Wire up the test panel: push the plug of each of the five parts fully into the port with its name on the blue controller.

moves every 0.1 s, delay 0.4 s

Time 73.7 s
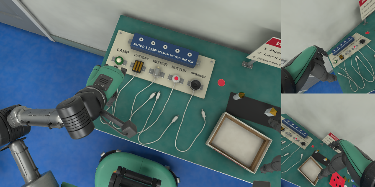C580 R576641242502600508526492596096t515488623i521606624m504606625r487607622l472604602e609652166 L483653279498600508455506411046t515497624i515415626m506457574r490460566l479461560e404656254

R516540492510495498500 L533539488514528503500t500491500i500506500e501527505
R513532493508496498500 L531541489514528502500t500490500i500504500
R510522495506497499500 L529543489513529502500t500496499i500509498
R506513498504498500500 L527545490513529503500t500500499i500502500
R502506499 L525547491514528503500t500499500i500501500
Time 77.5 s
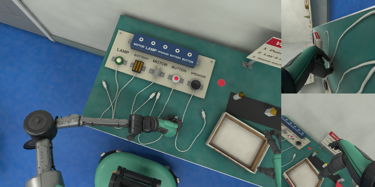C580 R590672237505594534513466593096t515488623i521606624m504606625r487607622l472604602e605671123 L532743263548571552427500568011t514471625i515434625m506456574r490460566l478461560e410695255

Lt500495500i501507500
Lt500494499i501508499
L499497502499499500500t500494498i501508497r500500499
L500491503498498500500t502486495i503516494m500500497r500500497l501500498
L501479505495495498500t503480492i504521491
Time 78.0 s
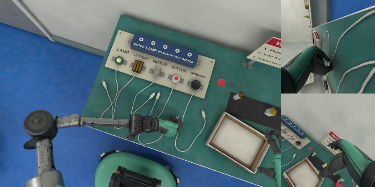C580 R590672237505594534513466593096t515488623i521606624m504606625r487607622l472604602e605671123 L533743263548571552427500568002t515464625i515439627m506456574r490460566l478461560e410695255

L502471507491491497500t501486495i502513495m500500497r500500497l501499497
L503466513485486495500t501489496i501511496m500500497r500500497
L505463519481482493500m500500497r500500497l501500497e500493502
L505465524478479492500m500500497r500500497l500500498
L506468528477478492500m500500497r500500497l500500498
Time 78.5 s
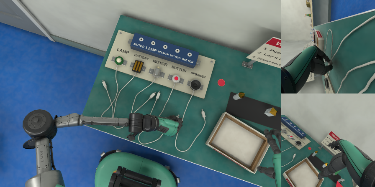C580 R590672237504594534513466593096t515488623i521606624m504606625r487607622l472604602e605671123 L533737265547573550423505564000t515463625i517442626m506456572r490460564l479461558e409693255

L507473532477478492500t502488496i502512496m500500497r500499497l500500498
L508476534477478491500t502489496i502511496m500500497l500499498
L508481536477478491500t502487495i502513495m500500497r500499498l500499498
L507484537477478492500t502485494i502516494m500500497l500499498
L507487538478478492500t503482494i503518494m500499498r500499499
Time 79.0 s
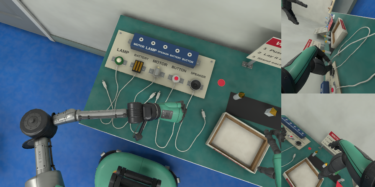C580 R590672237505594534513466593096t515488623i521606624m504606625r487607622l472604602e605671123 L535719277541584536409534525000t515463624i516441626m506456567r490460560l479460554e411692256

L508489539478478492500t503480493i504520493l500499499
L508493540477478491500t503478492i504522491r499499499e520501504
L508496541477478491500t503478491i503523489r499499499
L508499541478478492500i501524489
L508502541477477492500t505478491r500499499
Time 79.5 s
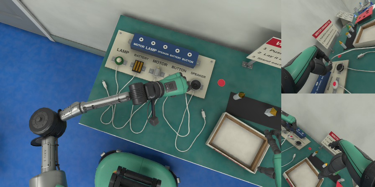C580 R590672237505594534513466593096t515488623i521606624m504606625r487607622l472604602e605671123 L540711296544588515417547470000t515463624i516442626m507455563r490459557l478459552e419694258

L508507540477477492500
L508511538478478492500
L507517535479478492500
L506521531480479493500
L505523525483483494500
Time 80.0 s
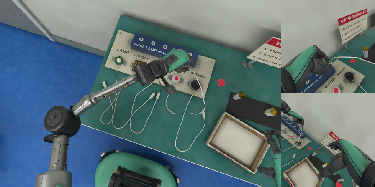C580 R590672237505594534513466593096t515488623i521606624m504606625r487607622l472604602e605671123 L544710318556583497447533422000t514462624i516442626m507455563r490458556l478458551e433695259

L504522518488488496500
L502517511493493498500
L501510506497496499500
L500505502t504481493i503520492
Lt503488496i502513495m500500499
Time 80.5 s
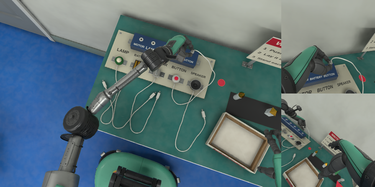C580 R590672237505594534513466593096t515488623i521606624m504606625r487607622l472604602e605671123 L548719334569572490481504402000t515462624i516442626m507455563r490457556l478458551e448695257

Lt503490497i502511497
hold
Li502511496
L500499500
hold
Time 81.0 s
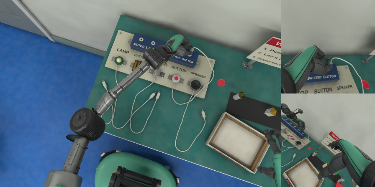C580 R590672237505594534513466593096t515488623i521606624m504606625r487607622l472604602e605671123 L548724336570570490486500401000t516463624i516441626m507455563r490457556l478458551e450696257

L500501499502500500500
L499504498504500500500
L498506497505500499500
L498506497506500499500e490506500
L499506498504500499500
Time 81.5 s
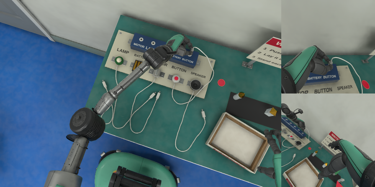C580 R590672237504594534513466593096t515488623i521606624m504606625r487607622l472604602e605671123 L548723336570571490486500401000t517463624i516441626m507455562r490457556l478458551e450696257

L500504499
L500504500
L500504500
L500504500t500489496
L500504500
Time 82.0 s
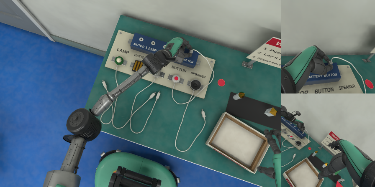C580 R590672237505594534513466593096t515488623i521606624m504606625r487607622l472604602e605670123 L548727335571570496486508401000t517463624i516441626m507455562r490457556l478458551e446699256

Lt500488496i502513496
Lt500485495i502515495
Lt500483494i503517494
Lt500481493i503520492
Lt501478491i504523490m500500501
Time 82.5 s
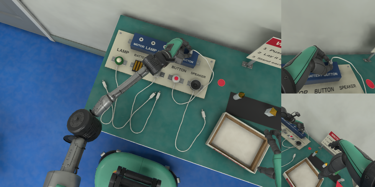C580 R590672237505594534513466593096t515488623i521606624m504606625r487607622l472604602e605670123 L548728335571570496486509401000t517463624i516441626m507455562r490457556l478458551e447699256

Lt503468484i507532483
L500504499501500501500t503467483i507533482
L500504499
L500505499i507534482
L500506500500500501500
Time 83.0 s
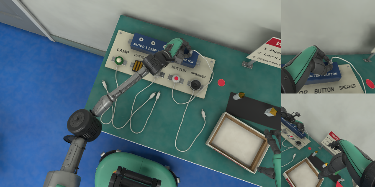C580 R590672237505594534513466593096t515488623i521606624m504606625r487607622l472604602e605670123 L548728335571570496486509401000t517463624i516442626m507455562r490457556l478458551e447699256

L500507500
L500508500500500501500
L500510500500500501500
L501511500
L501512500
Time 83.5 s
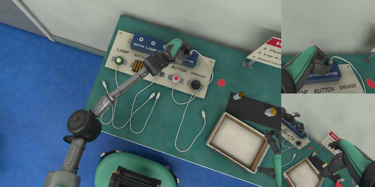C580 R590672237505594534513466593096t515488623i521606624m504606625r487607622l472604602e605670123 L548728335571571497486510402000t517462624i516442626m507455563r490457556l478458551e446700256

L500513499t500469484i507535481
L500513499
L501512499
hold
hold
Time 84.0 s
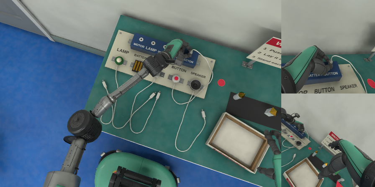C580 R590672237505594534513466593096t515488623i521606624m504606625r487607622l472604602e605670123 L548729335571570498486511402000t519461623i516441626m507455563r490457556l478458551e447700256

hold
L501507499501500502500
L501505499502500502500t499470485
L500501500
L500498500
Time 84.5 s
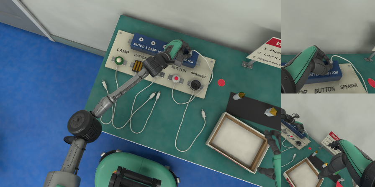C580 R590672237505594534513466593096t515488623i521606624m504606625r487607622l472604602e605670123 L548730335571570498486511402000t518461623i516441626m507455563r490457556l478458551e447701256

L500498500
L500498500
Lt499476489i506529486m500500499l500500499
Lt497483494i504522491r500499499
Lt497490497i502514495
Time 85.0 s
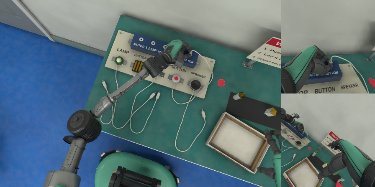C580 R590672237504594534513466593096t515488623i521606624m504606625r487607622l472604602e605671123 L548730335570572499486513402000t517461624i516441626m507455563r490457556l478458551e446701256

Lt500496499i501505499r499500500
L499500500t501499499i500499500m500500501r500501501l500500501
Lt501500499i500499500
Lt501500499i500498499
L498498500t500501500i499498500
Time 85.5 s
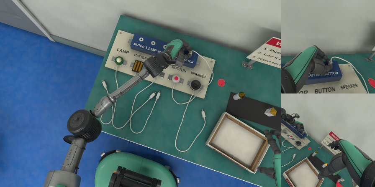C580 R590672237505594534513466593096t515488623i521606624m504606625r487607622l472604602e605670123 L548729335570572499486513402000t515463624i516442626m507455562r490457555l478458550e446700256

L495495500t500505500i499495500m500500502r500500501l501500501
L491488499501501500500t499510500i499493500m500499504r500500503l501501503
L489481498503503501500t499508500i500495499m500501506r500501503l501502505
L487474496507507503500m500501503r500502507l500501503
L486470492512511505500m500502505l501502504
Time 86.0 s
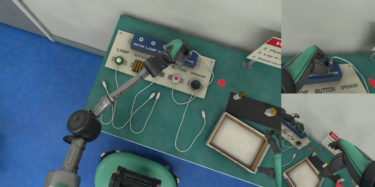C580 R590672237504594534513466593096t515488623i521606624m504606625r487607622l472604602e605670123 L548729335570572499486513402004t517465624i515438626m507455563r490458556l477458551e445700256

L485471486517517507500m499501505r500500504l501501504e470488506
L483475481521521509500m499500505r500500502l501501503
L481480477523523510500r500500502l500500502
L480486474524523510500
L479491471524524510500m500500501
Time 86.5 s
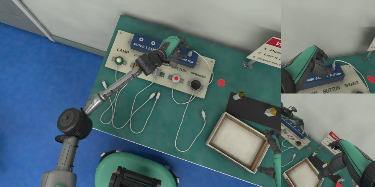C580 R590672237504594534513466593096t515488623i521606624m504606625r487607622l472604602e605671123 L541717332566575501473525407015t516474624i515432625m507457570r490460564l478461557e433697258

L478496470524524510500
L478500470524524510500
L479504470524524510500
L479509470524524510500
L479513470524524510500
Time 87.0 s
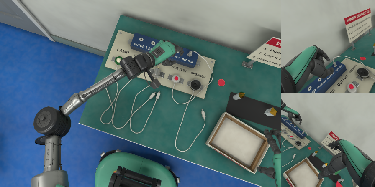C580 R590672237504594534513466593096t515488623i521606624m504606625r487607622l472604602e605671123 L530709319553584512433549445015t516474624i515432625m506457574r490460566l478461559e415693257

L480516471524524511500
L482519473524524511500
L483523476523523510500
L484527478523523510500e487503491
L487530481523523510500
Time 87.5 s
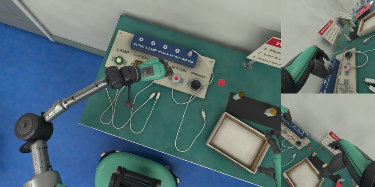C580 R590672237504594534513466593096t515488623i521606624m504606625r487607622l472604602e605671123 L518713304545584530412547503015t516474624i515432625m506457574r490460566l478461559e401694251

L489533485522522510500
L492532489518518508500
L494529492513513506500
L497522496507507504500
L498513499503503502500
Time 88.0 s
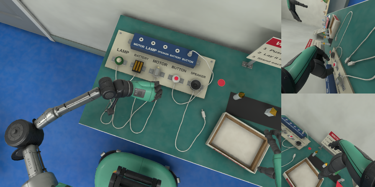C580 R590672237504594534513466593096t515488623i521606624m504606625r487607622l472604602e605671123 L510726292546575546418517555015t516474624i515432625m506457574r490460566l478461559e395697246

L499506499
hold
hold
hold
hold
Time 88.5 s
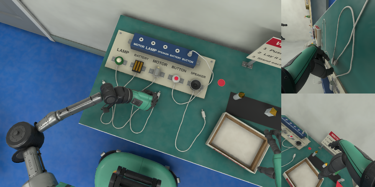C580 R590672237505594534513466593096t515488623i521606624m504606625r487607622l472604602e605671123 L508738290549571551428500570015t516474624i515432625m506457574r490460566l478461559e395700245

L501503501t500498500i500501500
L501506501t500497500i500502500
L501510500t501487497i502513497m500500498r500500498l501500498
L501511500t500498500i500503500m500500501r500501500l501500500
L500510500t500491498i501508498m500500499r500500499l500500499
L500507500t501483494i502515494m500500497r500499498l500499498
Lt501487496i502512496r500500497l501500497
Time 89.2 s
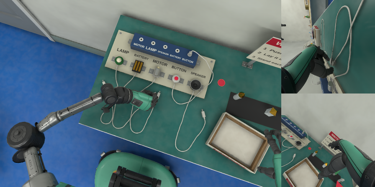C580 R590672237505594534513466593096t515488623i521606624m504606625r487607622l472604602e605671123 L508740290549571551428500569012t516472624i515433625m506457574r490460566l478461559e395701244

L499502500t500499500i500503500m500500497r500500497l501499497
Lt500501500i500501500m500500497r500500497
L499502500500500500500t500502500i499500500m500500497r500500497l500500498
Lm500500497l500500498
Lt500498500i500501500r500499499
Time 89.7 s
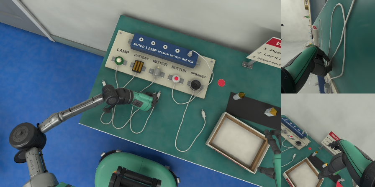C580 R590672237505594534513466593096t515488623i521606624m504606625r487607622l472604602e605671123 L508743290549571551428500569000t516463622i516441623m506457571r490460563l479461556e396702244

L500501500t501491498i501507498l500499500
Lt502483495i503514495m500499499r499499499l500499500
Lt502482494i503517494m500499498r499499498l500499499
Li503517493m500499498l500499498
L499501500i503518493m500499497r500499498
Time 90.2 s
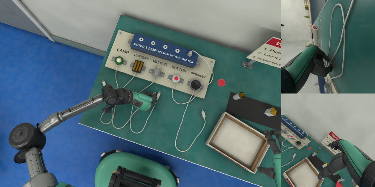C580 R590672237505594534513466593096t515488623i521606624m504606625r487607622l472604602e605671123 L508743290549570551428500569002t515465623i516441624m506457567r490459560l479460554e396702244

Lt502483494r500499498l500500498
Li503518493l500500499
L499501501
L499497501
L500491501498498500500e499493503
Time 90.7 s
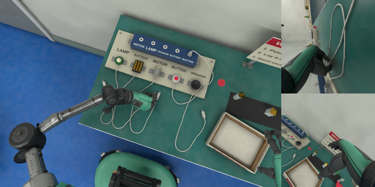C580 R590672237505594534513466593096t515488623i521606624m504606625r487607622l472604602e605671123 L508743290549570551428500569000t515463623i517441624m506455564r490458557l478458552e396702244

L502481503495495498500t502486495i502515494r500499499
L503473504491491497500t501492497i500509497
L505468507485486495500t501495498i500507498
L506466511480482493500
L508468515478479492500t501494498i501507498
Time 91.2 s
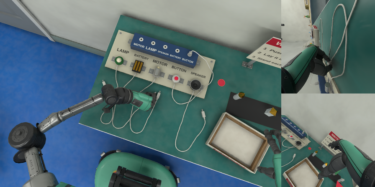C580 R590672237505594534513466593096t515488623i521606624m504606625r487607622l472604602e605671123 L508741290548572550427502568000t515463623i517441624m506455563r490458556l478459551e395700245

L509470517477478492500t501493498
L511473519477478492500
L512476522477478492500e511490510
L513479524477478492500t501491498i501508498
L513482527477477491500
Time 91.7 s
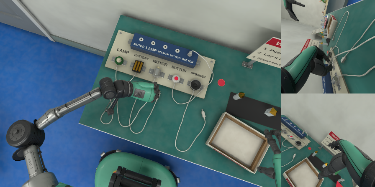C580 R590672237505594534513466593096t515488623i521606624m504606625r487607622l472604602e605671123 L511724296543581539412529537001t515464623i516441624m506455563r490457556l478458551e397696248

L514486527476477491500t502489497i502511497
L515489528476478492500t501488496i502514495
L515493529477478492500t502486495i503516494
L515496530477477492500t502483493i503517492
L515500530477477492500t502481492i503519491
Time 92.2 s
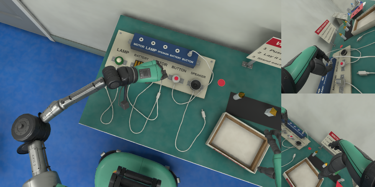C580 R590672237505594534513466593096t515488623i521606624m504606625r487607622l472604602e605671123 L518713308544588519414547482000t516463624i516441625m506455563r490457556l478458551e405692254

L515504530477478492500i503519492
L514509529477478492500e527497506
L513513528477477492500
L511519525478477493500
L509523522479479493500
